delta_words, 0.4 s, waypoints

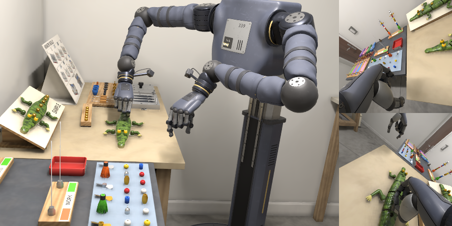R -128 489 1492, 1 100 -4, 9 -4 -100, 0, tips 17 43 105, 19 53 106, 7 44 71, -10 40 63, -21 39 56. L 70 424 1189, 0 100 0, 81 0 59, 34, tips 15 -13 124, 15 -80 125, 6 -43 74, -10 -41 66, -21 -39 60. Base. Camera 527, 3 29 96, 100 -9 0

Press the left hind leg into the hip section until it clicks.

R right 17 down 3 tipaway 0t505522481i505479483m500500495r500500495l500500497 L left 1 down 1t500500500i500500500m500499499r500500499l500500500 B500500500
